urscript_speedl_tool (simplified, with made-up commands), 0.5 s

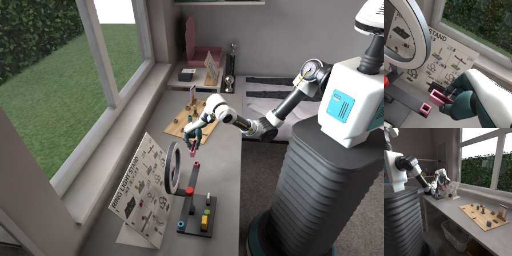R -27 751 802, -1 96 -27, -99 2 11, 11, tips 15 31 126, 20 58 127, 0 56 125, -10 40 66, -21 39 59. Base. Camera 1002, -3 63 78, 100 4 0

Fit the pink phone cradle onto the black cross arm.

speedl(in_tool([0.060, -0.019, 0.026, 0.03, 0.01, -0.06]), a=5)
rq_move(255)
set_thumb([0.000, 0.000, 0.000])
set_index([0.000, 0.000, 0.000])
set_middle([0.000, 0.000, 0.000])
set_ring([0.000, 0.000, 0.000])
set_little([0.000, 0.000, 0.000])
set_base([0.000, 0.000, 0.000])
